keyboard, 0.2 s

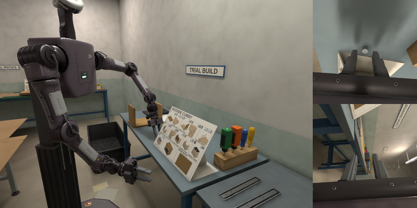R -37 516 651, 93 0 -36, 1 -100 1, 30. L 13 512 1099, 21 93 -31, 82 0 57, 30. Base. Camera 556, 0 24 97, 100 0 0

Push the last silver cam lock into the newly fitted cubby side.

L> d1 f8 s3
